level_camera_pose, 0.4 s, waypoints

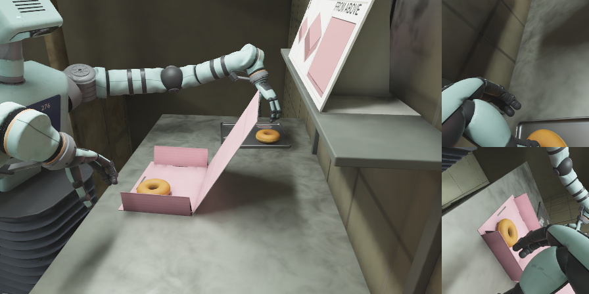R -240 357 542, 34 94 -4, 19 -3 98, 68, tips 12 -1 104, 18 80 105, 3 79 105. L 151 371 1014, 0 100 0, -62 0 78, 45, tips 13 -10 104, 18 -68 105, 4 -68 105. Base. Camera 1327, 0 43 90, 100 0 0
R440589386534594496519497598068t500500500i500500500m500500500 L538593504500600500438500578045t500500500i500500500m500500500 B500500500

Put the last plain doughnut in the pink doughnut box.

R440589385534594496519497598067
